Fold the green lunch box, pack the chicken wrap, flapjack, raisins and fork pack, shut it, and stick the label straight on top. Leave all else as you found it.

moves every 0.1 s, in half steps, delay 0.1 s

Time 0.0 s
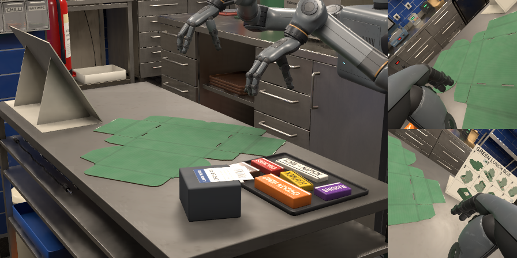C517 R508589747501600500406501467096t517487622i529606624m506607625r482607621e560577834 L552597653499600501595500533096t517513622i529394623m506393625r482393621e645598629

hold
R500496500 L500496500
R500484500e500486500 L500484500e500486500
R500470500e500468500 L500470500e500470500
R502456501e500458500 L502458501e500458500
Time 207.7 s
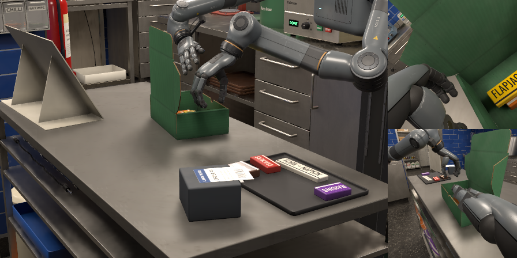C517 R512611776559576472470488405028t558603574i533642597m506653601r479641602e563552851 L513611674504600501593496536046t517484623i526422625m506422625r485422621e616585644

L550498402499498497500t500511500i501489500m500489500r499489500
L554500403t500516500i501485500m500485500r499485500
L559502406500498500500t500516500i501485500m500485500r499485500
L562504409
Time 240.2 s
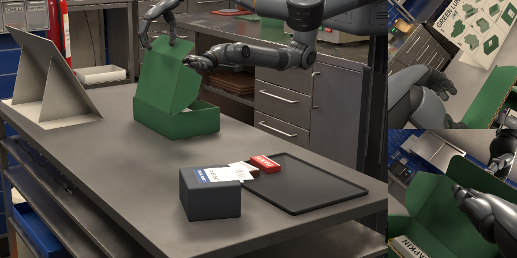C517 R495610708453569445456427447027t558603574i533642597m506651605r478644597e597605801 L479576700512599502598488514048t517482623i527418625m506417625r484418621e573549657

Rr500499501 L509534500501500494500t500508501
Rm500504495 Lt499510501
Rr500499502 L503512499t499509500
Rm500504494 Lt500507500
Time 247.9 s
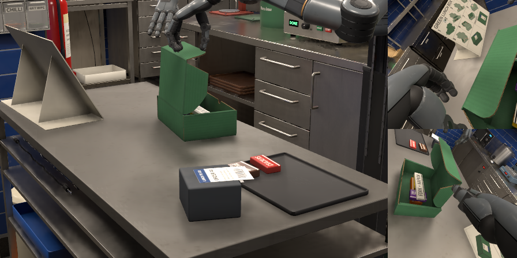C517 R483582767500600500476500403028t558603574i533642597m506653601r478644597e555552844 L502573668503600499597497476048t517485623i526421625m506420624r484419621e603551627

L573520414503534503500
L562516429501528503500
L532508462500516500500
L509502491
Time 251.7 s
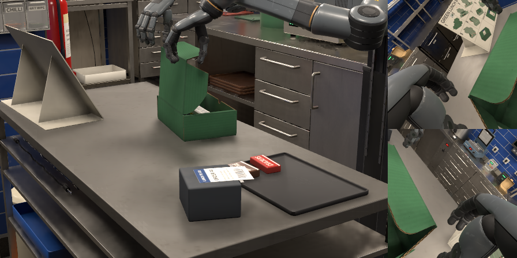C517 R475580729496600499436496423050t517515624i527580624m506582625r484581621e540557820 L497580663496600498598504482050t517486623i527420625m506420624r484419621e605556628

R499552497i500501500 L497550501
R498536499 L498534499500500500500
L500514500
hold
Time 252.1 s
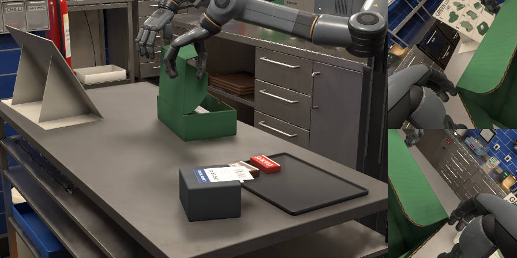C517 R475589728496600499436496424050t517514624i527580624m506580625r484581621e542561820 L496590664495600498598504482050t517486623i527420625m506420624r484419621e606560629

hold
hold
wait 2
R499502502 L499498502
L499498502
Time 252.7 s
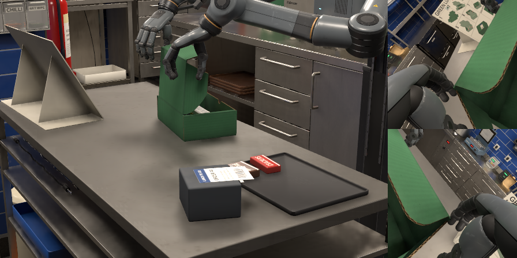C517 R474590728495600499436496424050t517514624i527580624m506580625r484581621e542561820 L496590664495600498598504482050t517486623i527420625m506420624r484419621e606560629

hold
L500500500
hold
R504500495 L501500503
R514502489 L502502514
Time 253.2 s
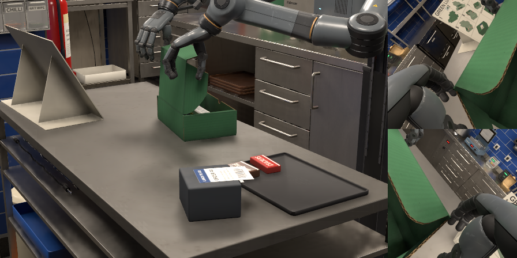C517 R474590728495600499436496424050t517514624i527580624m506580625r484581621e542561820 L496590664495600498598504482050t517486623i527420625m506420624r484419621e606560629

R523504484 L504504521
R522504486 L505502524
R516500488 L506502522
R511500490 L506502522
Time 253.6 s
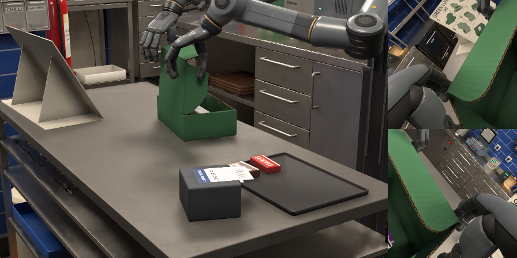C517 R478591725495600499436496423050t517514624i527580624m506580625r484581621e542563819 L497591667495600498598504482050t517486623i527420625m506420624r484419621e605561630

R509500489 L506502522
R507500488 L503500523
R507500490 L500500524
R507500490 L498500523e492498503
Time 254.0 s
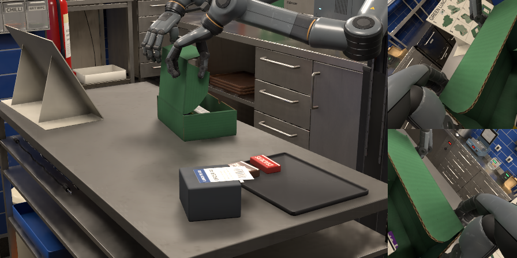C517 R480591723495600499436496424051t517513624i527580624m506580625r484581621e542563818 L498591673495600498598504482050t516487623i527420625m506420624r484419621e605562631

R510504493498500504500e503500503 L502504521498500504500
R516512498496500509500 L512512516496500509500t502500501
R524522504494500515500 L523522517495500515500
R534526508493500521500 L532528516493500521500
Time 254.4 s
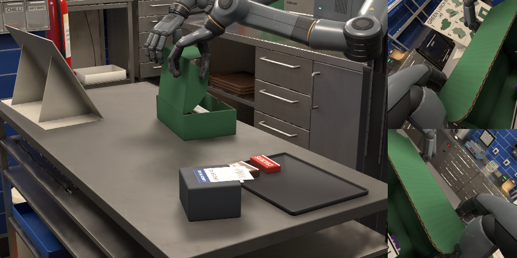C517 R483593722491600497436492424051t516513624i527580624m506580625r484581621e543564819 L499593676491599496598508482052t516488624i527420625m506420624r484419621e605563631

R538528513491500525500t501501500 L537528516492500523500t503498500
R537530514491500526500t501502500 L537530514491500525500t503497500
R537530516491500526500 L537532514490500528500t503499500r500501500
R535532515491502526500t502502500 L537534514490500528500t501495500i500504500m500501500r501506500
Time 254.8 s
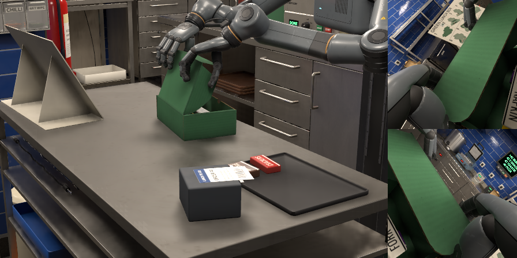C517 R490598724473596490439475425051t516513624i527580624m506580625r484581621e552571827 L506598679473596491595525481052t516487624i527419625m506420624r484419621e616570630

R533536515490502528500 L536536512491498526500t500491499i499507500m500502500
R534536513492500529500 L536538512491498526500t500490499i499509499m500503500
R528532510493500525500 L530536511490500522500t501494499i500507499m500501500
R515518506496500514500 L516524507493502512500t501498500m500501500r500502500
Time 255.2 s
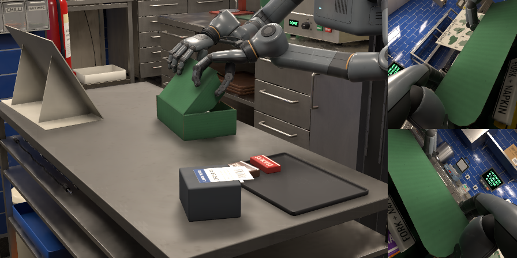C517 R496605727455588484446458427050t517514624i527580624m506580625r484581621e567581833 L513604681454587484588542479045t516482623i527420624m506422624r485425621e630580634

L506512501t501500500i500504500
R496502498 Lt501501500
Lt501502500i500503500m500499500
Li500502500
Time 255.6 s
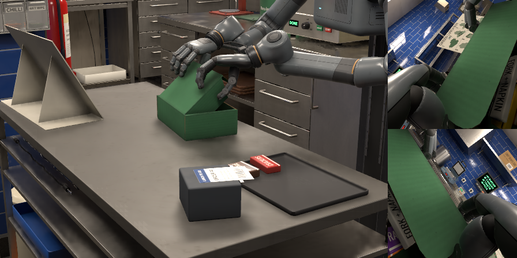C517 R497606727451586483447455428050t517514624i527580624m506580625r484581621e572584834 L514606682451585483586545478045t516483623i526421624m506422624r485427621e634582636

hold
hold
Lt501501500
R499490506502502490500t500495500i500505500m500505500r500504500
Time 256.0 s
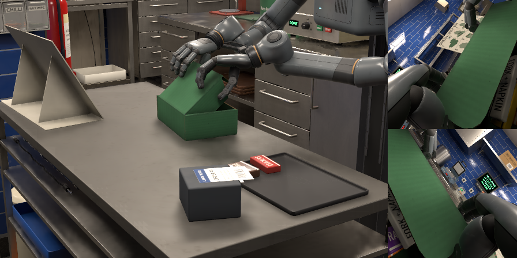C517 R497606727452586483447456428050t517514624i527580624m506580625r484581621e572584834 L514606682451585482586545478047t515485623i526421624m506421624r485427621e634582636

R500472520510502467500t500494500 Li500502500
R505460528516506450500
R513456525516514444500t500498500i500501500e428426505
R520460509515518447500
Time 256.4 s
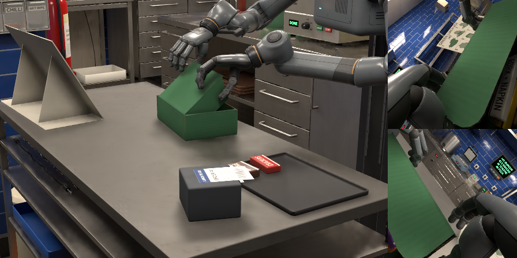C517 R499601732475596491436476427060t517508624i527585624m506585625r484584621e563575836 L514606682451585482586545478049t515486623i527421624m506421624r485427621e634582636

R525468483512516457500
R533480451508512471500
R536492420505506483500
R532506413504502491500
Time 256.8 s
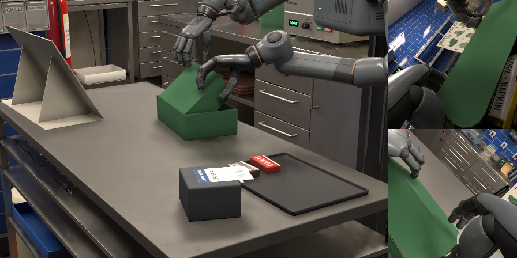C517 R505595726501600500425501434061t517508624i527585624m506585624r484585621e551568829 L514606682451585482587545478049t515486623i527421624m506421624r485427621e634582636

R518518434503500493500
R505522463503500493500
R499512487
R498504499
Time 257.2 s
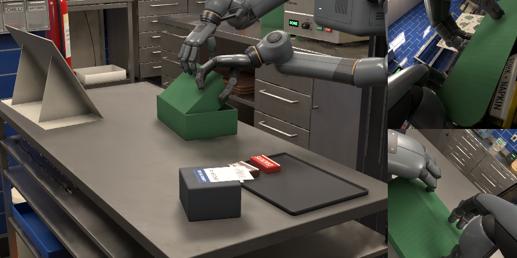C517 R509598714507600503425508434061t517508624i527585624m506585624r484585621e546571815 L514606681451586482587545478049t515486623i527420625m506421624r485427621e634582636

hold
L500502500
R499508502496500509500 L506492481
R497524501490500528500 L521474443
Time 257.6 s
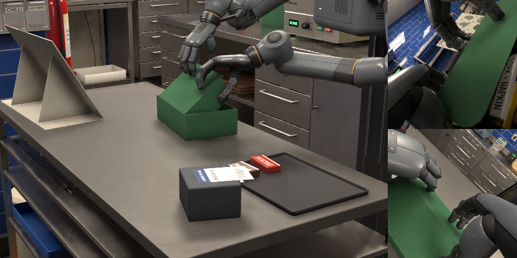C517 R509599714506600503425506434061t517508624i527585624m506585624r484585621e546571814 L514606681451586482587545478049t515486623i527421625m506421624r485427621e634582636

R497538501484500541500 L532458412502498501500t501495500i500503500m500501500r500495500e554434447
R498542499485500539500t499501500 L535456400504496500500t501489499i500506500m500503500
R500544500488500532500 L529466395509488495500t500499500i500499500m500501500
R504546502490500528500t499503500 L515482391517478490500i500498500r500499500
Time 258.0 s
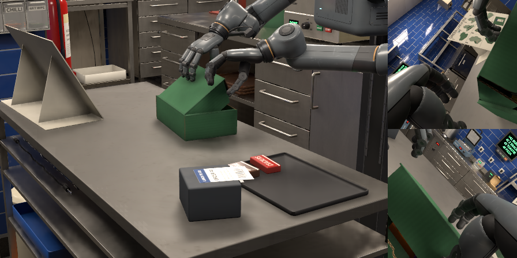C517 R507605714481598493427481435062t517506623i527585624m506585624r484585621e553577820 L521598662452586483587545481039t517479623i526426624m506423624r485423621e644571627

R508546506490500522500 L504492388525470489500
R511542505494500513500t500504500 L502498383528464486500
R507532503499500506500 L503500399525466487500e504462486
R504520502t500505500i500498501 L501502433517476492500e500474491
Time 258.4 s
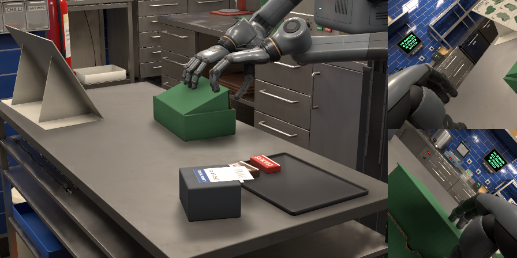C517 R509613714468594487430467437063t517507623i527586624m506585624r484585621e561583824 L523596639463593491592538509044t516484623i526423624m506423624r485422621e650560622

R500512500500498500500 L497502466508488497500e500488496
Ri500497500 L497500488e498498499
Ri500497500
Rt500505500 L500500500
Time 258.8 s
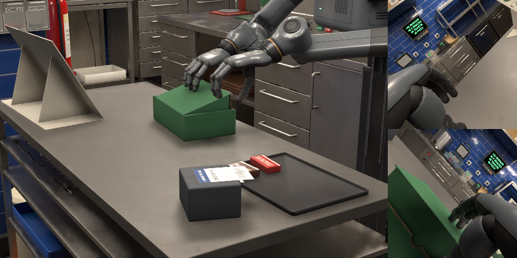C517 R509614714467593486431466436062t517507623i527586625m506585624r484585621e562584824 L523597632466594494592534518045t516484623i526423624m506423624r485422621e650556621

hold
R499502502505500489500i500496500 L513504481499500502500t501495500i500505500m500504500r500505500
R504496502514496469500e458466492 L536508444498500510500
R508494501521492452500 L555510410497500516500m500504500r500505500
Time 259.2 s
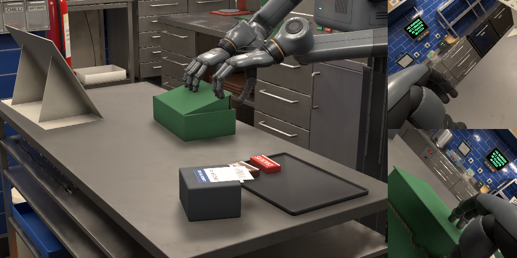C517 R510614715472595488429472436060t517509623i527587625m506585624r484585621e562583824 L525597629465593493592536518040t517481623i526425625m506425624r485425621e652555621

R511496500524494445500i500495500 L564512399496500518500t500496500i500504500m500504500r500504500
R513502501523498449500t500498500 L566512400496500518500t500498500i500501500m500500501
R512510503519498458500t500497500 L564512399496498518500t501486497i499508498m500503499
R509518504511498470500 L563512401496498518500t500501500i500501500m500500501
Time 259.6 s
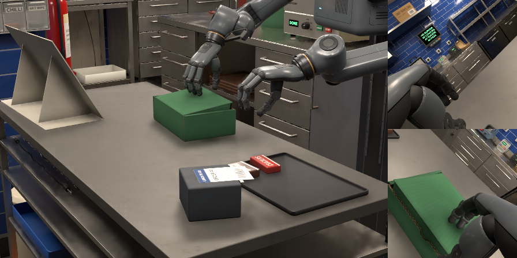C517 R513614715508600504428509431057t517511623i527584625m506585624r484585621e550575819 L538599608453588491586548517032t517477623i526429624m506428625r485430621e667554625

R507520505507500484500i500500501 L563512401496500518500t501490498i500506499m500504499
R507516503i500502500 L564510399496500520500t499505501i500497501m500501500
R505512502i500502500 L564510399496498520500t499504501m500501500
R504512502500500500500 L564512399496498518500
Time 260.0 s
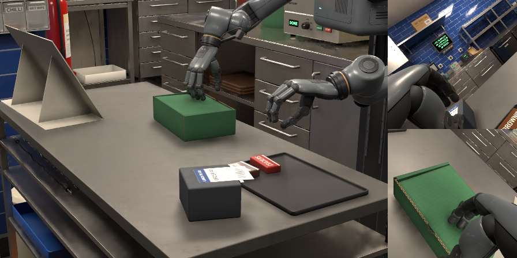C517 R514617716518598508429519432059t517509623i527583625m506585624r484585621e548574816 L551601586441580488578560516024t517472622i525432624m506430624r485430621e676558630

Ri500501500 L561512400496498518500
L548508421496500514500
L525506459
R504510502i500501500m500500502 L505500489499500502500
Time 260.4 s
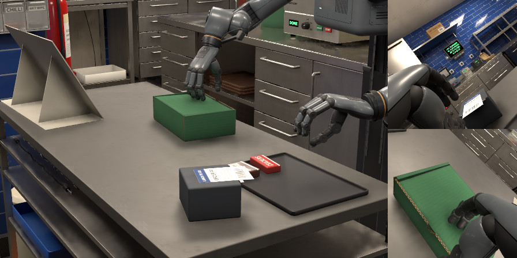C517 R514617716517598508429518432059t517509623i527584625m506585624r484585621e549574816 L563603567432572486571569515030t517476623i526430624m506430624r485430621e676560631

Ri500502500 L497500501
hold
R503500503 L484516497
R500478504501498498500 L454550486500502500500
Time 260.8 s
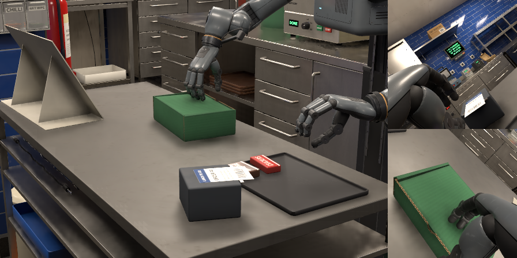C517 R514617716517598508429518432060t517509623i527585625m506585624r484585621e549574816 L563603567432572486570569515030t517476623i526430624m506430624r485430621e675560631

R490462513498490499500t500506500i500496500m500495500r500495500 L431570478
R471462531495474502500m500494499 L425570478500502500500
R457472553493460506500i500496500m500494499r500495500 L429552482
R448478573492450508500t500504500i500495500m500494500r500495500 L430526486
